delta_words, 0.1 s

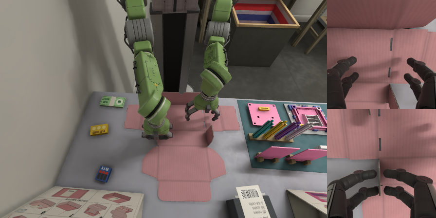R -32 618 278, 0 99 12, 100 0 -2, 11, tips 18 -16 131, 18 11 131, -18 12 131, -18 -13 130. L 160 621 372, 0 100 3, 100 0 -2, 101, tips 19 59 147, 18 -58 147, -18 -57 147, -18 58 147. Base. Camera 661, -1 84 55, 100 1 0

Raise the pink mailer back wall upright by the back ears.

R left 2 down 1 near 2 tipaway 1 close 8t500504500i500495500m500495500r500505500 L right 6 up 1 away 8 tipaway 2 close 15t500494500i500511500m500512500r500489500
